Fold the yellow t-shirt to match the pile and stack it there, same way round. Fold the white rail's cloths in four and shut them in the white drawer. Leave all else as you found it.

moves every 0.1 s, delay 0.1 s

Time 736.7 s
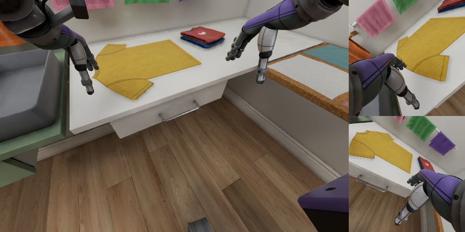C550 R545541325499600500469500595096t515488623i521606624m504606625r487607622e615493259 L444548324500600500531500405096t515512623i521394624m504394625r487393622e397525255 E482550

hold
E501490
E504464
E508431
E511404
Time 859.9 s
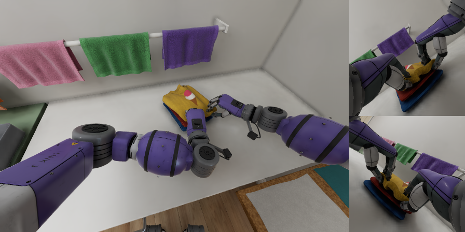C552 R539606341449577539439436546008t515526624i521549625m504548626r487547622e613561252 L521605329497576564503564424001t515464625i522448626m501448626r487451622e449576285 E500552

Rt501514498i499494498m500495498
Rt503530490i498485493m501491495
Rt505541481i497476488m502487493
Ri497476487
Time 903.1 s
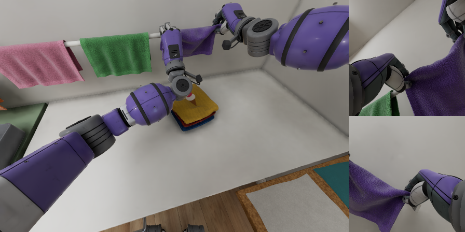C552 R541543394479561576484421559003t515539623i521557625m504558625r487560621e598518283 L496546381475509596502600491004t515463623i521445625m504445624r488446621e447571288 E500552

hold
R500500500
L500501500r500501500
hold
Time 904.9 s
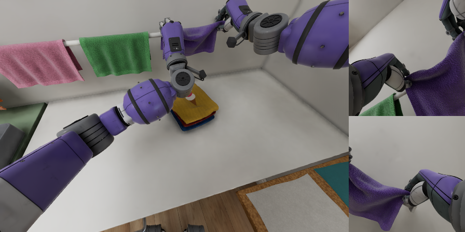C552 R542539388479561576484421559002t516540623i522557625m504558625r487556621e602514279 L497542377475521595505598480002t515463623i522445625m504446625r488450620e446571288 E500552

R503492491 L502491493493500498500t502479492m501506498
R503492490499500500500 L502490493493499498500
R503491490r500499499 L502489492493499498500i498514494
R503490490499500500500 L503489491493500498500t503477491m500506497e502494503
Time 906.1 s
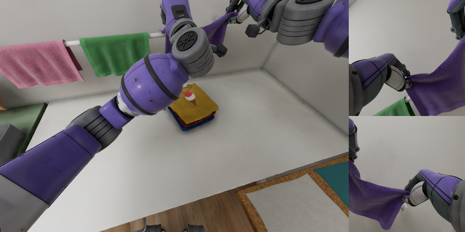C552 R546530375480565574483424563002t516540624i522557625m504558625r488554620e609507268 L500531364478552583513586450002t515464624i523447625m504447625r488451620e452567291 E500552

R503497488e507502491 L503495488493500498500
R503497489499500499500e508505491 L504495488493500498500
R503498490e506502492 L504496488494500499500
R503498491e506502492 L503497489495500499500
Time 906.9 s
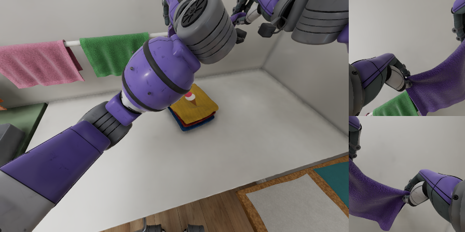C552 R548529366481566572483425564002t516540624i522557625m504558625r488554620e614509262 L503529355480565573516576437002t515464624i523447625m504448625r488451620e459564292 E500552

L501499496
hold
R500501500
hold
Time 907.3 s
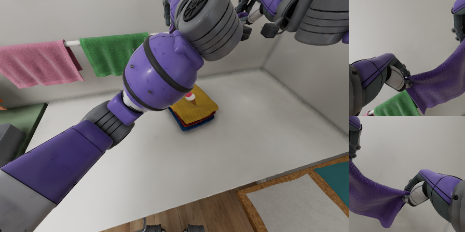C552 R548529365481566572483425564002t516540624i522557625m504558625r488554620e615509261 L503528353481567572516574435002t515464624i523447625m504448625r488451620e460564292 E500552

hold
hold
hold
hold
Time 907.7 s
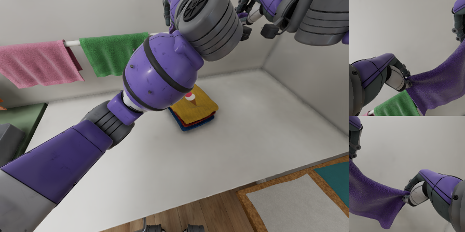C552 R548529365481566572483425564002t516540624i522557625m504558625r488554620e615509261 L503528354481567572516574435002t515464624i523447625m504448625r488451620e460564292 E500552

hold
hold
hold
hold
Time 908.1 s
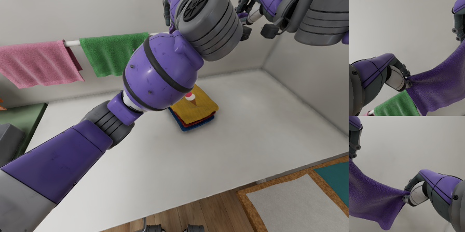C552 R548529365481566572483425564002t516540624i522557625m504558625r488554620e615509261 L503528354481567572516574435002t515464624i523447625m504448625r488451620e460564292 E500552

hold
hold
hold
hold
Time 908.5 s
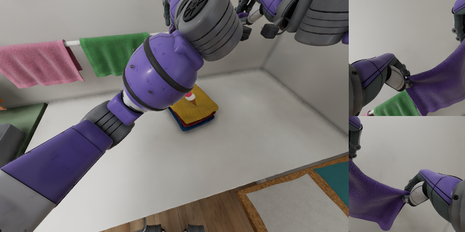C552 R548529365481566572483425564002t516540624i522557625m504558625r488554620e615509261 L503528354481567572516574435002t515464624i523447625m504448625r488451620e460564292 E500552

hold
hold
hold
hold
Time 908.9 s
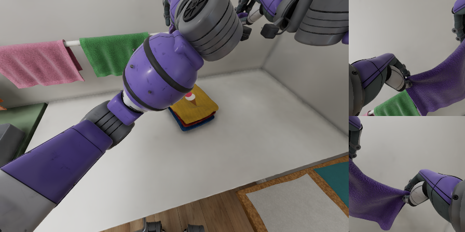C552 R548529365481566572483425564002t516540624i522557625m504558625r488554620e615509261 L503528354481567572516574435002t515464624i523447625m504448625r488451620e460564292 E500552

hold
hold
hold
B497500506
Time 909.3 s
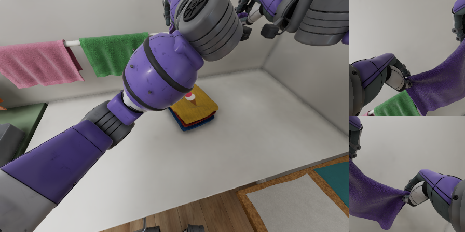C552 R548529365481566572483425564002t516540624i522557625m504558625r488554620e615509261 L503528354481567572516574435002t515464624i523447625m504448625r488451620e460564292 E500552

B489500520
B478500538
B470500552
B465500561
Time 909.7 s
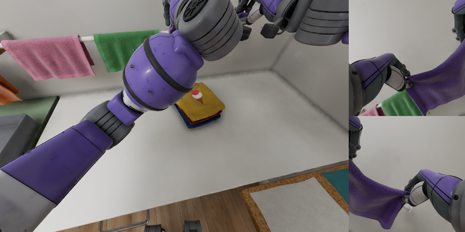C552 R548529365480567572483425564002t516540624i522557625m504558625r488554620e615509261 L503529354481567572517574435002t515464624i523447625m504448625r488451620e460564292 E500552

B466499560
B470499553
Lm500506497 B478500539
B489500519
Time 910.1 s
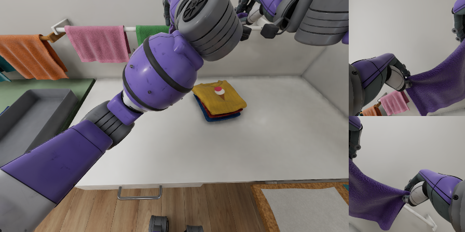C552 R548528365481566572483425564002t516540624i522557625m504557625r488554620e615509261 L503528354481567572516574435002t515464624i523447625m504448625r488451620e460564293 E500552

hold
hold
hold
hold
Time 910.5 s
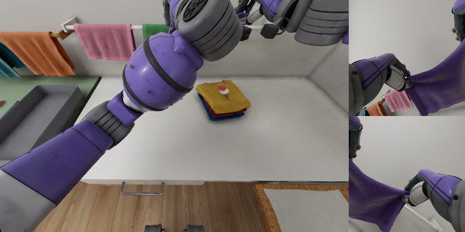C552 R548529365481566572483425564002t516540624i522557625m504557625r488554620e614509261 L503529354481567572516574435002t515464624i523447625m504448625r488451620e460564292 E500552

hold
hold
hold
hold
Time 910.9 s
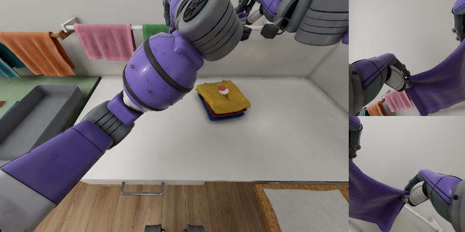C552 R548529365481566572483425564002t516540624i522557625m504557625r488554620e615509261 L503528354481567572516574435002t515464624i523447625m504448625r488451620e460564292 E500552

hold
hold
hold
hold
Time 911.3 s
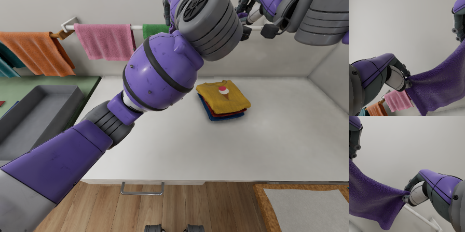C552 R548529365481566572483425564002t516540624i522557625m504557625r488554620e615509261 L503528354481567572516574435002t515464624i523447625m504448625r488451620e460564292 E500552

hold
hold
hold
hold
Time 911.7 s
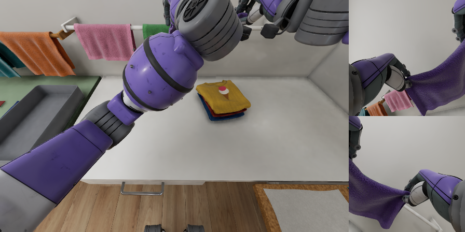C552 R548529365481566572483425564002t516540624i522557625m504557625r488554620e615509261 L503528354481567572516574435002t515464624i523447625m504448625r488451620e460564292 E500552

hold
hold
hold
hold
